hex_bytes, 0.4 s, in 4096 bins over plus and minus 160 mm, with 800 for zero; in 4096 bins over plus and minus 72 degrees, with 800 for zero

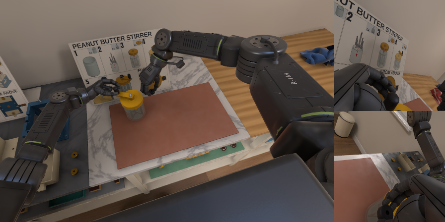R -61 503 421, 1 100 1, -76 1 -65, 19, tips 12 24 104, 20 56 105, 5 55 106, -8 36 47, -18 35 43. L -211 511 435, 97 26 -4, -4 1 -100, 26, tips 13 -20 104, 20 -59 105, 5 -58 105, -8 -34 55, -18 -33 50. Base. Head -17 57. Camera 678, 0 84 54, 100 0 0

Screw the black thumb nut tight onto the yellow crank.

5C3AC77D8805803775F368008008008008008008008008008008008008008008007FF8057FE800800800DB78057817E28008387F48008467F18018017E47FF8007E6800800800800800
